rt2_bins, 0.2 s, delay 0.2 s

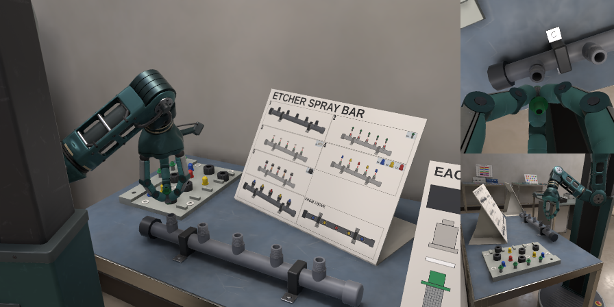R 228 -139 132, 0 0 -100, -96 -27 0, 7, tips 0 -11 152, 11 6 152, -11 6 152. Base. Camera -610 -416 556, 92 15 -37, 14 -99 -6

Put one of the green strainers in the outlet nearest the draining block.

0 129 127 117 128 128 128 255 128 128 128 128 128 128 128 128 128 128 128 128
